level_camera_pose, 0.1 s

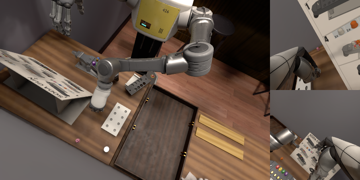R -152 392 449, 0 100 0, -35 0 -94, 104, tips 9 -10 133, 25 112 135, 7 113 135, -11 113 131. L -59 684 218, 0 100 0, 25 0 97, 3, tips 16 -36 134, 17 -62 135, 7 -48 70, -11 -45 62. Base. Camera 766, 17 89 42, 98 -19 0
R462598362500600500465500406104t500500500i500500500m500500500r500500500 L485671304500600500525500597003t500500500i500500500m500500500r500500500 B500500500

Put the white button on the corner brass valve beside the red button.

L487662313500600501540499592000t504468486i506531484m500499498r500499499
